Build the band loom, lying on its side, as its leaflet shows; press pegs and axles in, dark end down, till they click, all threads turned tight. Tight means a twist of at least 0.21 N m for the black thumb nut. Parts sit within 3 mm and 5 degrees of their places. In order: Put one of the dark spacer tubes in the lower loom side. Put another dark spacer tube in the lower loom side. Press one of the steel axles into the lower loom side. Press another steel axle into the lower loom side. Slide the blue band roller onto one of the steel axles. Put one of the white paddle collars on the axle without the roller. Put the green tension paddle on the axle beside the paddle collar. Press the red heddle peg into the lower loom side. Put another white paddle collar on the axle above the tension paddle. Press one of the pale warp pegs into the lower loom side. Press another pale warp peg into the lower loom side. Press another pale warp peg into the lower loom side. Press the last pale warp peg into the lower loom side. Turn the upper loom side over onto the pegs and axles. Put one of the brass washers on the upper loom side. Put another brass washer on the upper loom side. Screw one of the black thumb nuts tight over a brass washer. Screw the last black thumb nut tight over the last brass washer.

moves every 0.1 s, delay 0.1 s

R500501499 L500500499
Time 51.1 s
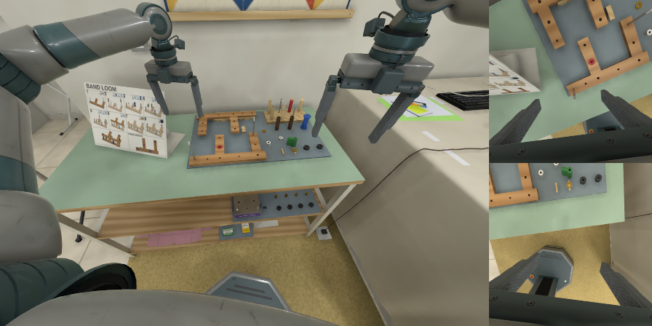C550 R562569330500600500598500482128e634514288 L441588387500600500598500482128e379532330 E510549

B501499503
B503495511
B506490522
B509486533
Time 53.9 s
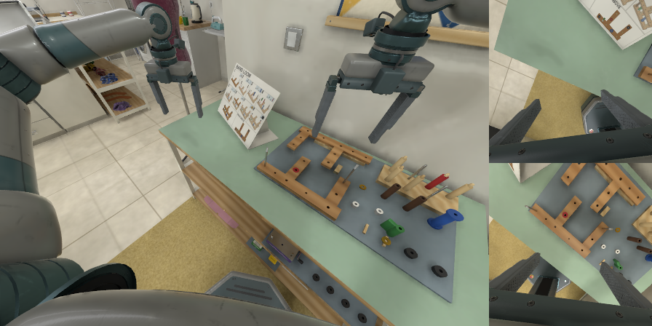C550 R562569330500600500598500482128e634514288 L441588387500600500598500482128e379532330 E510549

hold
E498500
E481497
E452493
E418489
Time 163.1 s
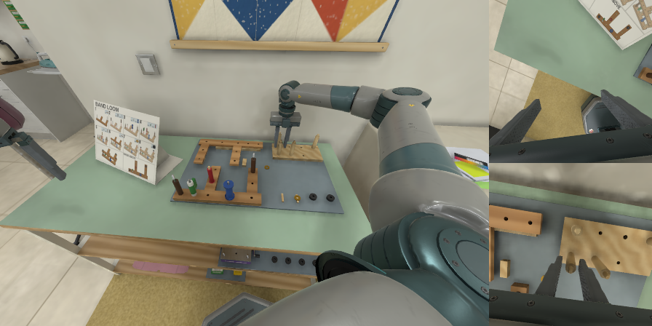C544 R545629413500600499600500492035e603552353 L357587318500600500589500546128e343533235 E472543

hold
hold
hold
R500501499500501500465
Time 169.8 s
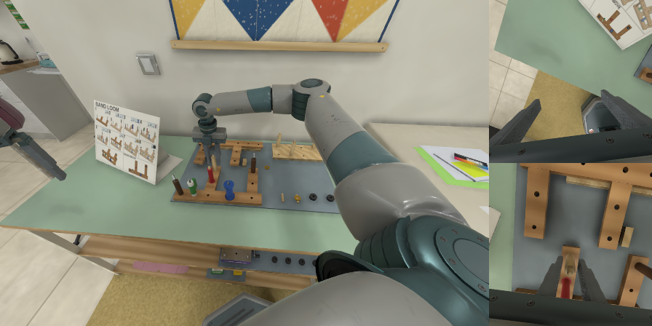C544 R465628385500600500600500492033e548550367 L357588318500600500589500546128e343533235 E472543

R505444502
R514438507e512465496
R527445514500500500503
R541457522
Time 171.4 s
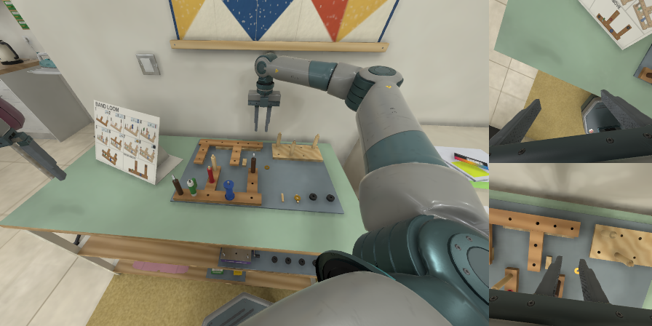C544 R524606419499600500600501492036e586542360 L357587318500600500589500546128e343533235 E472543

R562506534
R558507531
R547512525
R531519516
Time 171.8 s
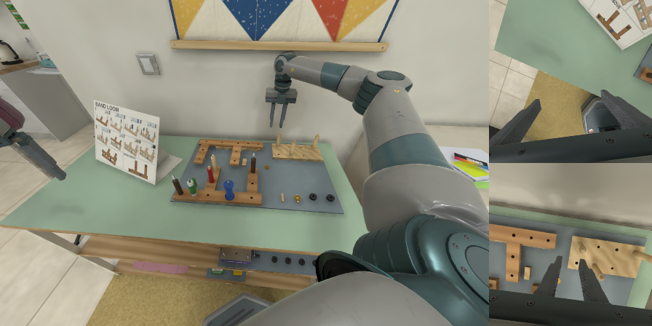C544 R543608429499600500600501492036e591544358 L357587318500600500589500546128e343533235 E472543

R516522508
R506519502
R502513500
hold
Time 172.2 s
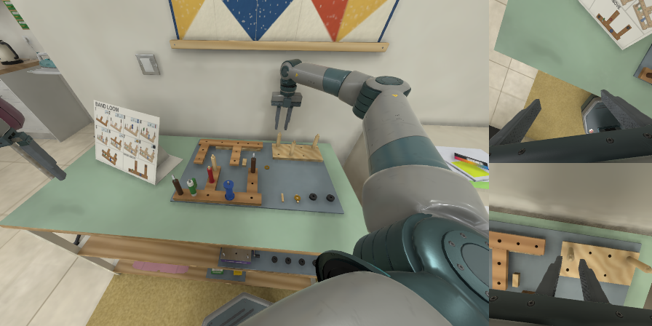C544 R547614431499600500600500492036e591547358 L357587318500600500589500546128e343533235 E472543

hold
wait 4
R499500499
hold
hold
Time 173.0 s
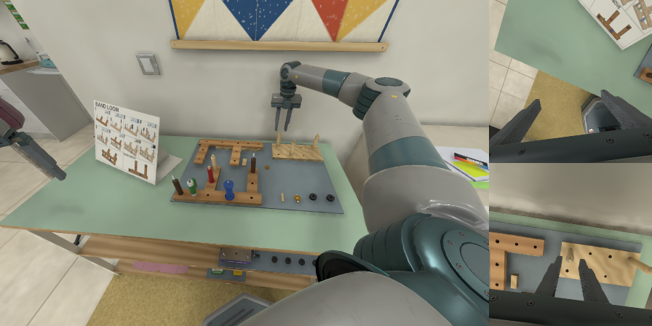C544 R547615431500600500600500492036e592547358 L357587318500600500589500546128e343533235 E472543

R500508499
R500517498
R500531498
R500539499
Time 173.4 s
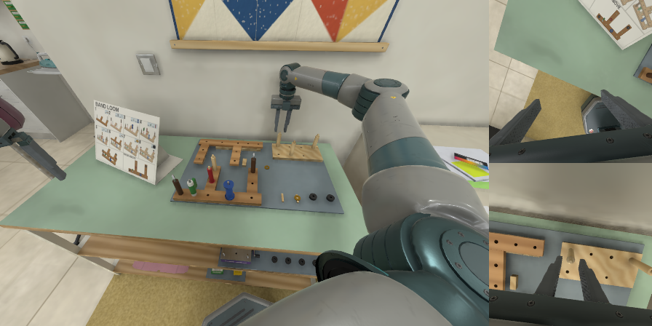C544 R546619431500600500600500492036e592549359 L357587318500600500589500546128e343533235 E472543

R500540499
R500534499e496512503
R500523499e497506501 Le501497501
R500513499
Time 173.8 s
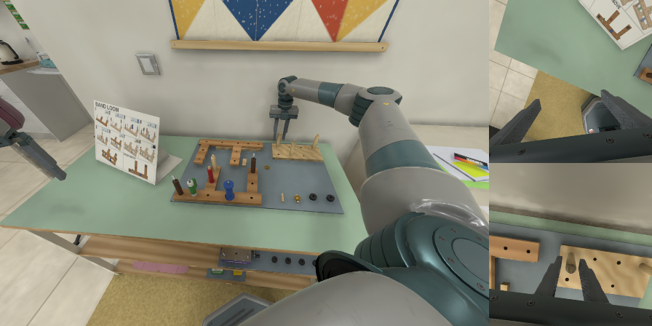C544 R546631431500600500600500492036e591554359 L357588318500600500589500546128e343533235 E472543

R500506499
hold
hold
R500500499500500500464
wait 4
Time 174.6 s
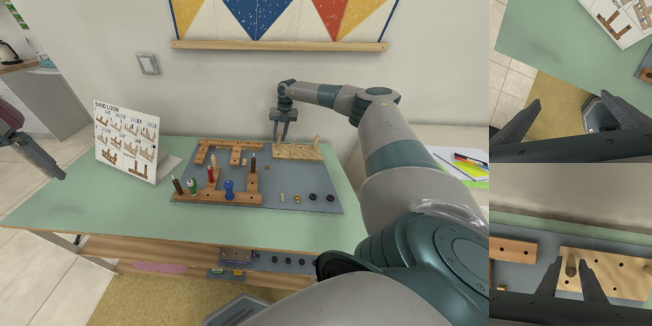C544 R546632431500600500600500492036e591554359 L357587318500600500589500546128e343532235 E472543

hold
hold
hold
R500499499
R500490499
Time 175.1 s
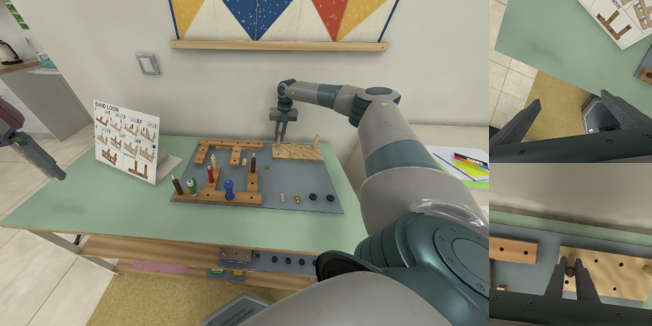C544 R546632431500600500600500492019e591554359 L357587318500600500589500546128e343532235 E472543

R500479499
R497460496
R492448491
R481446479
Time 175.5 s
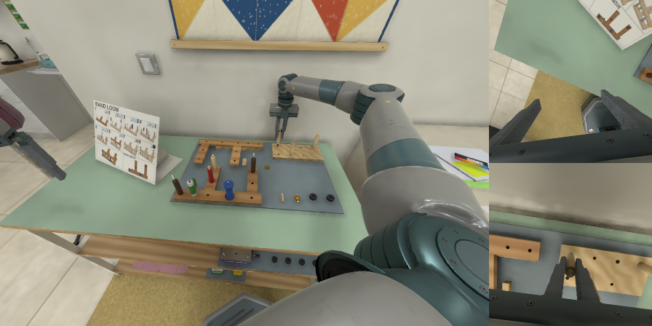C544 R545622430500600500600500492019e592550358 L357587318500600500589500546128e343532235 E472543

R469455467
R457472455
R450486449
R447496445e494492502
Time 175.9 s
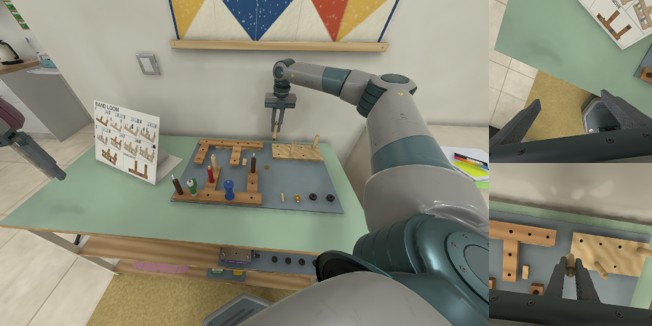C544 R536611421500600501600500492019e593545358 L357587318500600500589500546128e343532235 E472543

R445500444
R445501443
R445502443
R445502444
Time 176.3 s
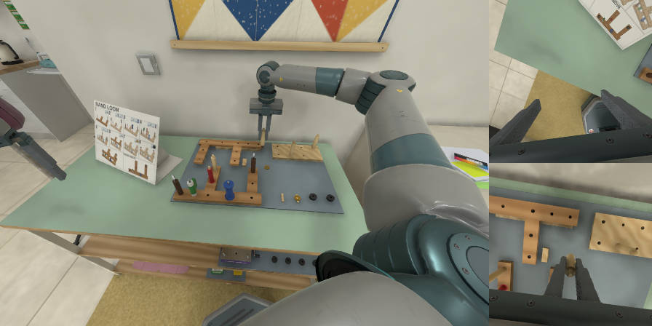C544 R519610405500600501600500492019e591543358 L357588318500600500589500546128e343532235 E472543

R444503444e471496510
R444503444e468493510
R444502443
R445502443
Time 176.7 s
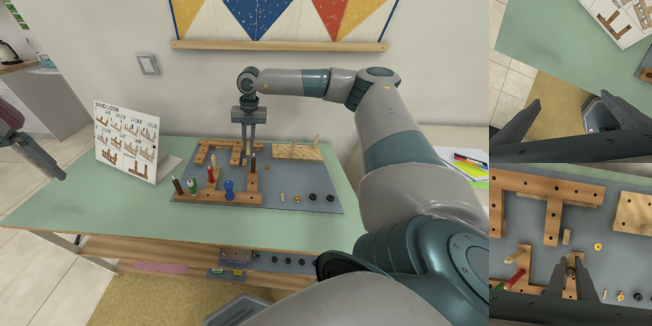C544 R499611386500600501600500492019e581541362 L357588318500600500589500546128e343532235 E472543

R446502444
R446502444
R446502444e448494508
R445502444e444492506
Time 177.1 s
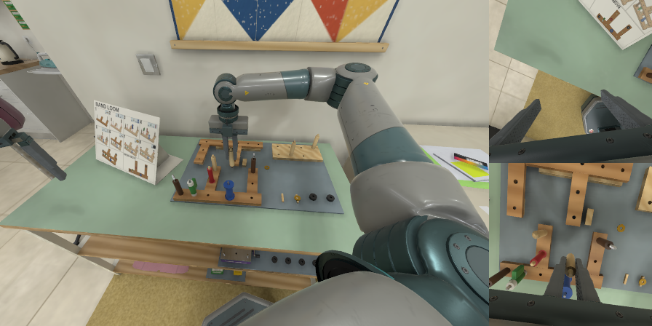C544 R482612369500600500600500492019e567540365 L357588318500600500589500546128e343532235 E472543

R446503445
R451510449
R458518456
R472527470
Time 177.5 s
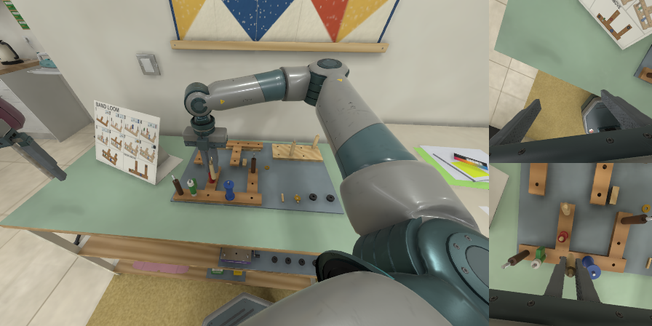C544 R466614353500600500600500492019e550539366 L357588318500600500589500546128e343532235 E472543

R485531483
R494527493
R499520497
R501511499
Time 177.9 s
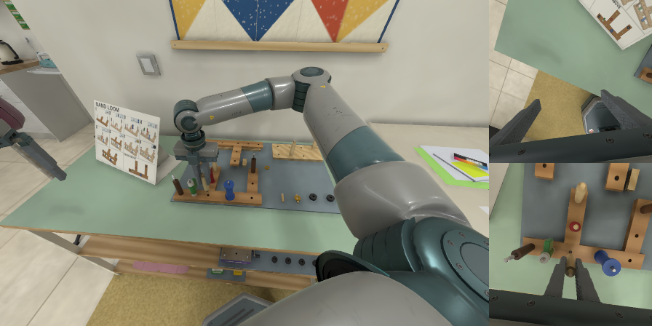C544 R462622349500600500600500492019e545543367 L357588318500600500589500546128e343532235 E472543

hold
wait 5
R501501500
hold
hold
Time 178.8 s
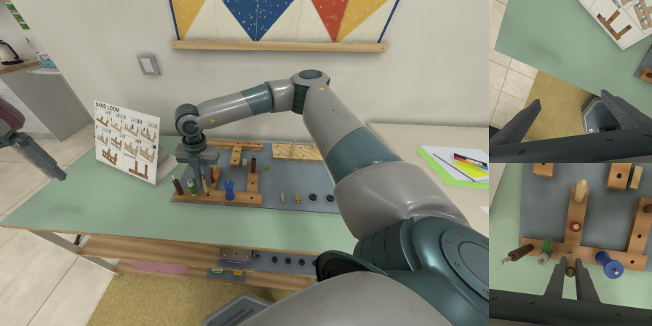C544 R462624349500600500600500492019e544545367 L357588318500600500589500546128e343532235 E472543

R501506500
R501511500
R501514500
R501513500e498504500
R501512500
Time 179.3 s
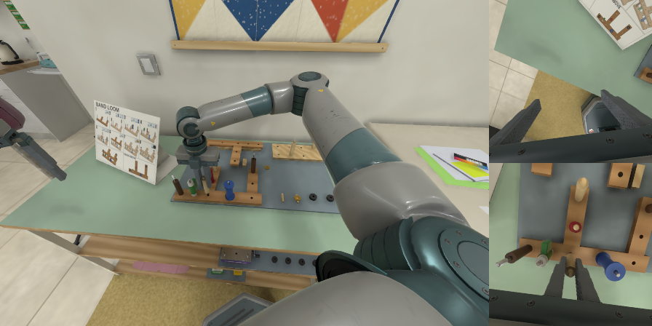C544 R462626349500600500600500492019e544547367 L357588318500600500589500546128e343532235 E472543

R501512500
R501514500
R501516500
R501517500
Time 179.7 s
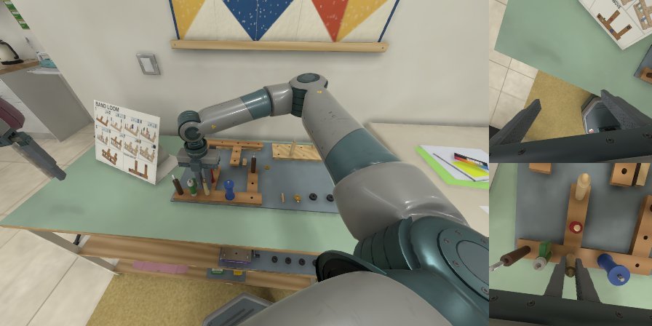C544 R462629349500600500600500492019e544548367 L357587318500600500589500546128e343532235 E472543

R501516500
R501515500
R501511500
R501506500
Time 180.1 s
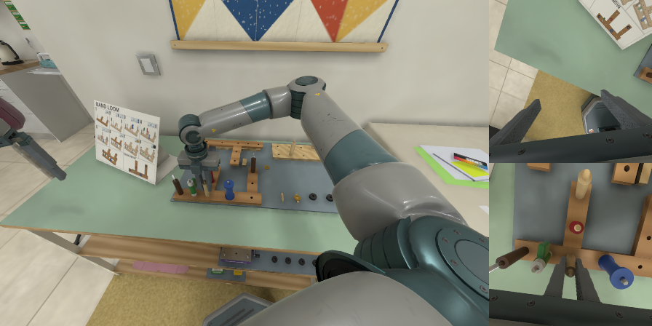C544 R462631350500600500600500492019e543549368 L357587318500600500589500546128e343532236 E472543

R501502500
R501501500
hold
hold
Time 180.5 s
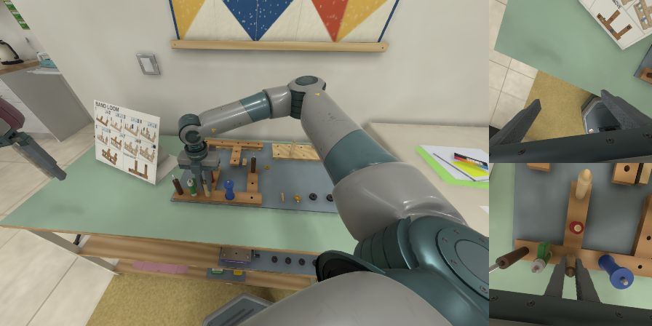C544 R462631349500600500600500492019e544549367 L357587318500600500589500546128e343532235 E472543

hold
hold
R501501500500499500514
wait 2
R501500499
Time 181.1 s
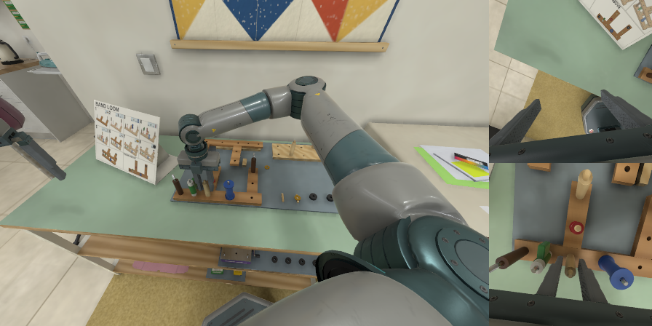C544 R462631349500600500600500492033e544549367 L357587318500600500589500546128e343532235 E472543

R501498499
R501491499
R501481500
R501464500
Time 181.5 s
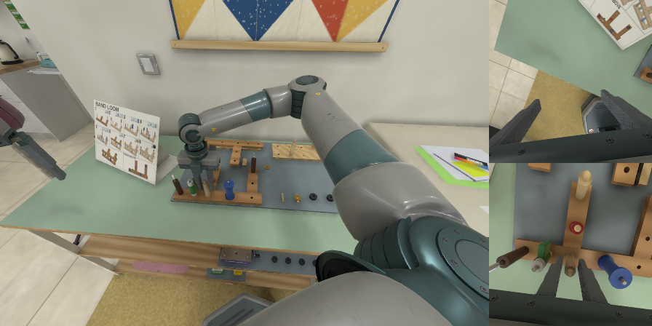C544 R462629349500600500600500493033e544548367 L357587318500600500589500546128e343532235 E472543

R503450500
R510440505e513464496
R519439511e523463495
R534450520
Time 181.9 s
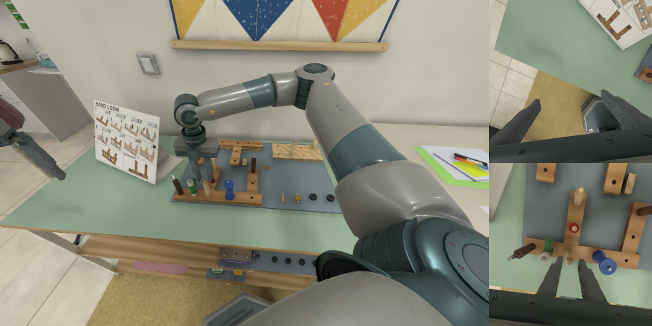C544 R464612351500600500600500493033e548538366 L357588318500600500589500546128e343532235 E472543

R546465528500501500503
R556482534
R560493537
R562500538e559507492
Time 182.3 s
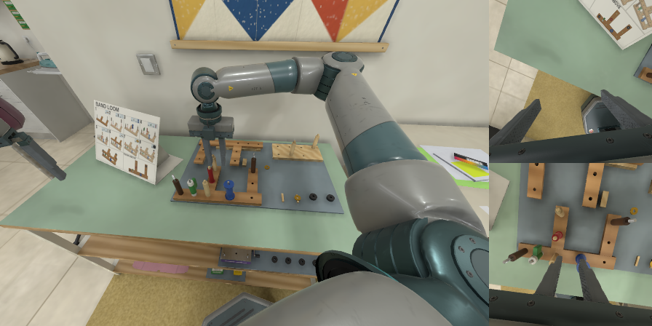C544 R477604359499600500600501492036e560535365 L357588318500600500589500546128e343532235 E472543

R562503539e558506489
R562504539
R562504539
R562504539
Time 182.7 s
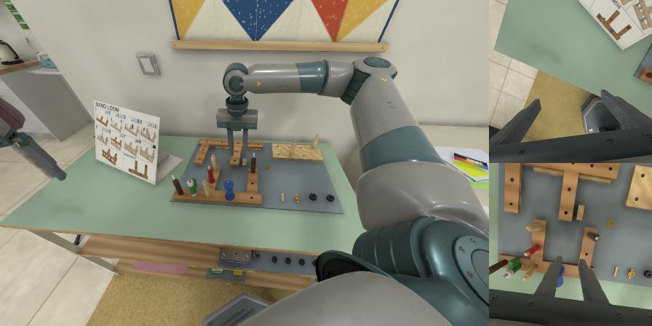C544 R498604372499600500600501492036e583538361 L357588318500600500589500546128e343532235 E472543

R563505539
R563505539
R563505539e541509482
R562504539e537507482
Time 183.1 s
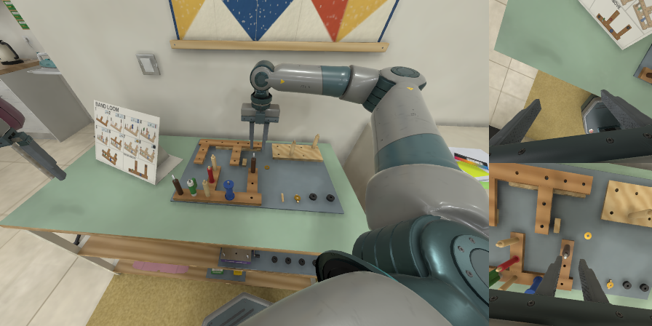C544 R518606385499600499600501492036e598542355 L357587318500600500589500546128e343532235 E472543

R562504539e532505483
R562504538
R562504538
R562504538
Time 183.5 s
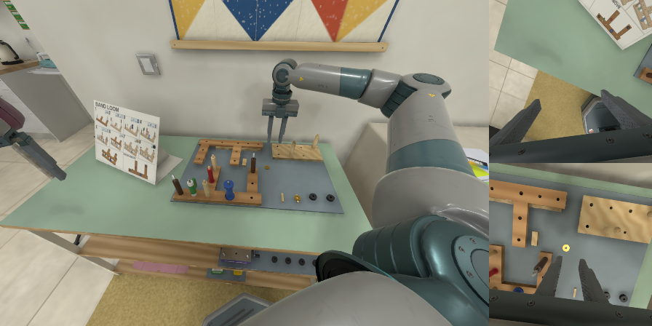C544 R537607397499600499600501492036e608544350 L357587318500600500589500546128e343532235 E472543

R562504538
R559505537
R553508533
R538515523e506503496
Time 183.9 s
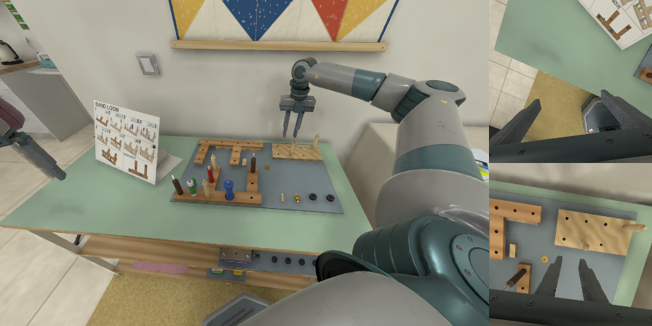C544 R553608408499600499600501492036e612546347 L357587318500600500589500546128e343532235 E472543

R523521513
R510520506
R504516502
R501510500
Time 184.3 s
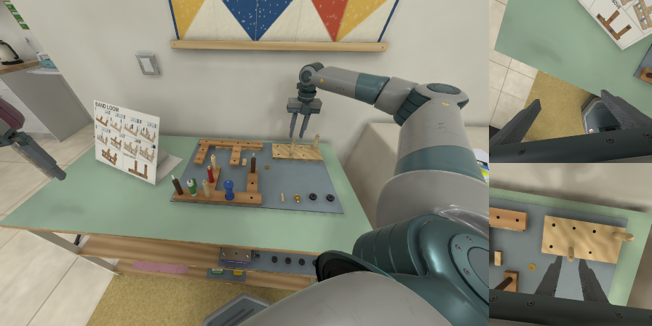C544 R561613412499600499600500492036e614547346 L357587318500600500589500546128e343532235 E472543

hold
hold
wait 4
R499500499
hold
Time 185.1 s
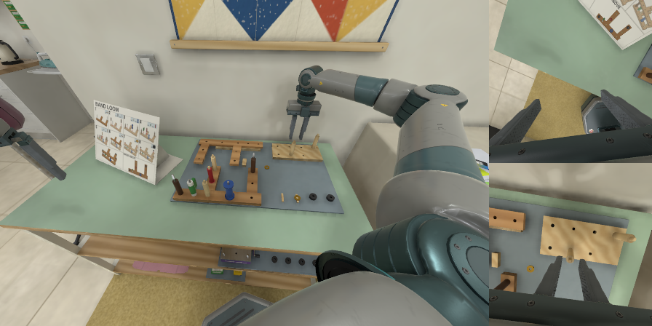C544 R561615412500600500600500492036e614548346 L357587318500600500589500546128e343532235 E472543

hold
R500508498
R500517498
R500531498
